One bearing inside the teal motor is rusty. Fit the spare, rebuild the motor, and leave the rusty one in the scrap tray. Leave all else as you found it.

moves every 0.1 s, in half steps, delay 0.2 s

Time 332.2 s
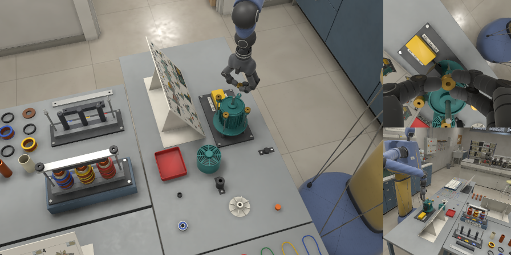C556 R549786503502600499589497455012t500481658i515516660m485515660e590658595

R474552584501468502500e534516530
R473556582501464502500e524512521
R473558578501462502500
R475564577501462502500
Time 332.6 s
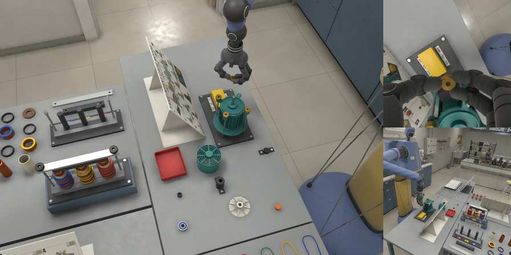C556 R543795520503600499596497474012t500481658i515516660m485515660e596662601

R479568576501462502500
R478570574501464502500
R480576568501466502500e497524497
R482578561499468503500e490524491
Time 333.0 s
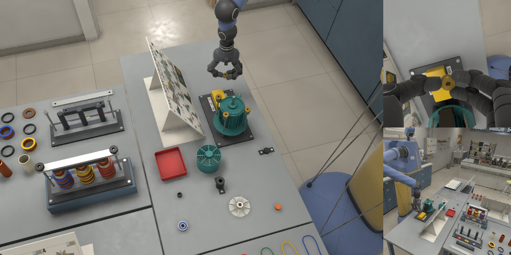C556 R537810536504600500600496501012t500481658i515516660m485515660e598666602

R483576548499474503500e495540493
R490572534501482502500e494548491
R499558518502490504500e492534490
R502540504e489520489
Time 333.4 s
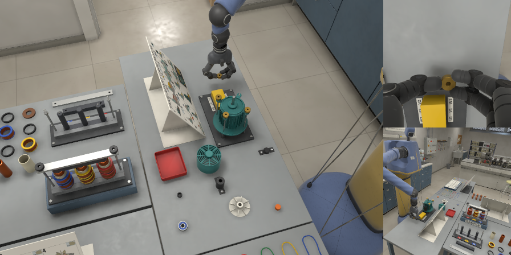C556 R533827548504600500597496522012t500481658i515516660m485515660e597673601

R501524497e495520493
R503518497e495524493
R504508498500500500500e498516496
hold
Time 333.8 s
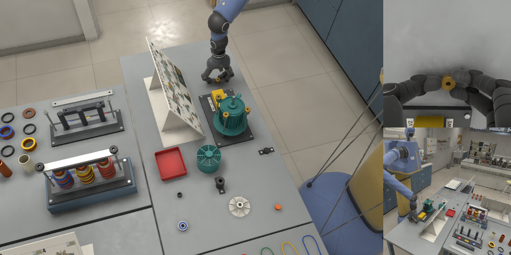C556 R533835550503600501597497525012t500481658i515516660m485515660e595677599

hold
R502498499
Rt500502499
Rt500501500i500499500m500499500
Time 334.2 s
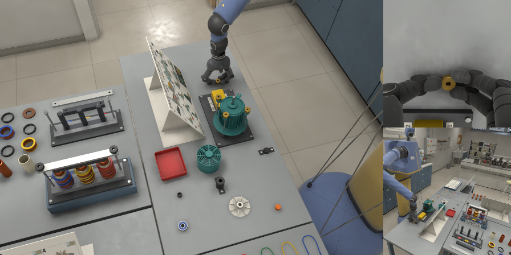C556 R533837550503600501597497525013t500480658i515516660m485515660e596677599

Rt500499500i500501500m500501500
Rt500498500i500502500m500502500
Rt500496500i500504500m500504500
Rt500495500i500505500m500505500
Rt500493500i500509500m500510500
Rt500496500i500507500m500508500
Rm500505500
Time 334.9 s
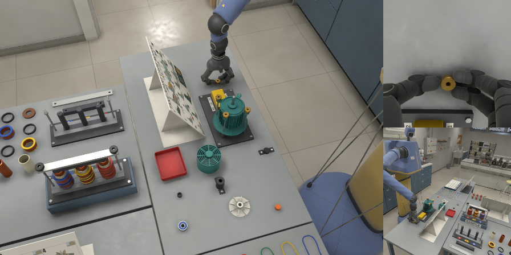C556 R533837550503600501597497525022t500476658i515520660m485519660e596678599

hold
hold
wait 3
R501474497
R502448495500498500500
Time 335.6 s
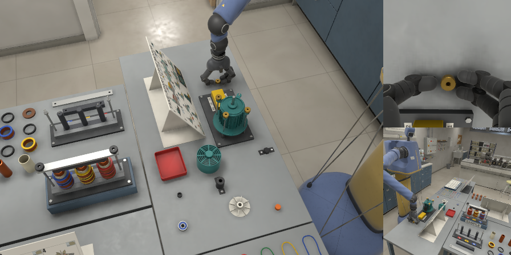C556 R533837550503600501597497525031t500472658i515526660m485526660e596678599

R507424486500494500500
R512410471500488500500
R517404456500484500500e508466510
R518404443500482500500
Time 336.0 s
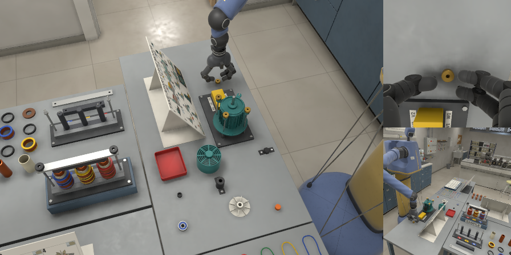C556 R533825548502600501596498528031t500472658i515526660m485526660e600672603

R520406433501480497500
R525412429501478497500
R526416425501476497500
R527420422499474498500
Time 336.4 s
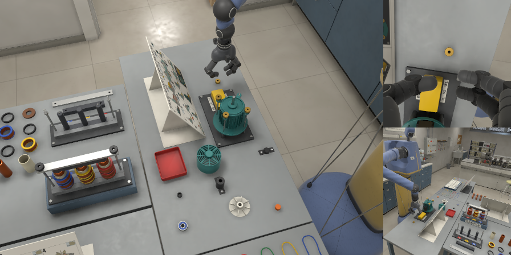C556 R537806537502600501591498541031t500472658i515526660m485526660e601666604

R527422418499472498500
R529424413501472497500e465470473
R528430411501472497500e457466463
R530434408501472497500
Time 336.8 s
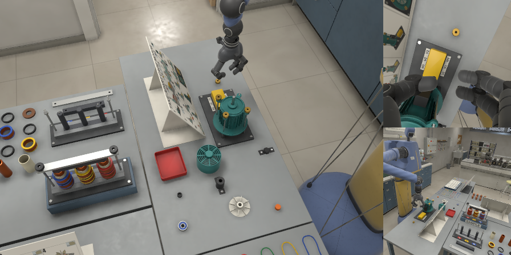C556 R542790521501600501582498557031t500472658i515526660m485526660e596661601

R533440407499474498500
R534444404499474498500
R534454402499476498500e446474442
R534468398500476500500e439462430
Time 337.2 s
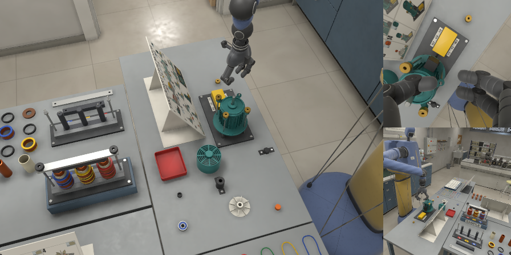C556 R548777502501600502569498572031t500472658i515526660m485526660e587655592

R531488401500480500500e439462423
R530516414501482497500e444486430
R524548436499484498500e457516446
R518572458499488498500
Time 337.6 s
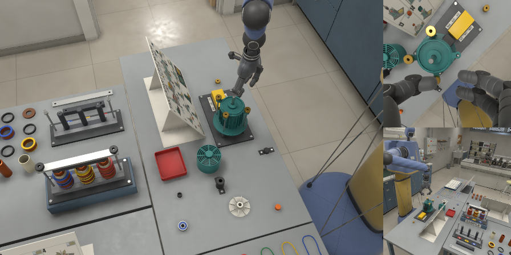C556 R555773482501600503557498582031t500472658i515526660m485526660e573649576

R510578481498492501500
R504570494e497560497
R504552498
R504536500
